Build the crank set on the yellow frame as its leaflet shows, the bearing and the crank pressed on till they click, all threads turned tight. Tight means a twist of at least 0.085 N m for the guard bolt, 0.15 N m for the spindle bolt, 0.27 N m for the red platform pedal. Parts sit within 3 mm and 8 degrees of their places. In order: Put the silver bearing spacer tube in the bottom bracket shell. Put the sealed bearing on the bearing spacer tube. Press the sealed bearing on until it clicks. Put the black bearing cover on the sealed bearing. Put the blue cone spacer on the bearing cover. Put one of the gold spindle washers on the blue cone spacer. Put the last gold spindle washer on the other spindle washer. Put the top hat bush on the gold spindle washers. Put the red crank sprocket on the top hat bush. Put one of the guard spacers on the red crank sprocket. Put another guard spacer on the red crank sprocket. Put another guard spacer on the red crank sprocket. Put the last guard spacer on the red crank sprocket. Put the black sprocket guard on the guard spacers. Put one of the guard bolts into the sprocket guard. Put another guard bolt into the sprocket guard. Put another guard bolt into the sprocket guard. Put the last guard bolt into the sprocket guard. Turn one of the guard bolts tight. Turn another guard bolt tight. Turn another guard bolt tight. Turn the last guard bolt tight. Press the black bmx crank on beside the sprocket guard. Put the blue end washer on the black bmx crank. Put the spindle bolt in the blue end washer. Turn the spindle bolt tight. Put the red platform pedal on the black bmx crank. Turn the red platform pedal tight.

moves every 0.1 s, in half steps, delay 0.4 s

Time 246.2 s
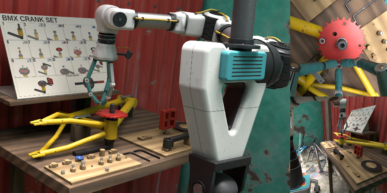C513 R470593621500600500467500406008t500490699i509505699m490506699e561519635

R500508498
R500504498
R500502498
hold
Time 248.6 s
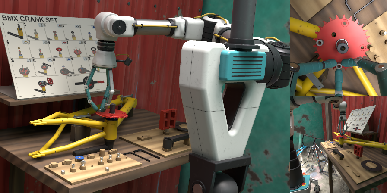C513 R470598621500600500466500406013t500488699i511507699m488507699e561522636

Ri501500500
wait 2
R500486498t500496500i503502500m497502500
R502472494
R505458480e500476496
R510458457500502500500e502474496
R516476423500516500500e502476496
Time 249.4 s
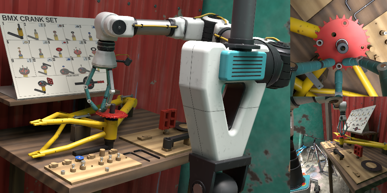C513 R470597621500600500466500406018t500484699i514507699m487508699e561522636

R522500397500532500500
R528518380500550500500
R529528376498562498500
R527534376498568498500e475498491
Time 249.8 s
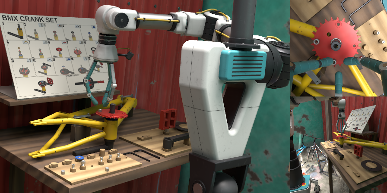C513 R472591614500600500463500407023t500481699i516509699m484509699e561517635

R527540378498570498500e467500488
R528546382500570500500e465504488
R528552384500570500500e459512486
R526564392498562500500e455522484
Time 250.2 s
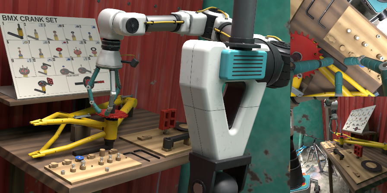C513 R477596593500600500434500425023t500481699i516509699m484509699e558516634

R521570405498552500500e453536485
R514566433498532500500e465540490
R508554464e480536495
R503536486
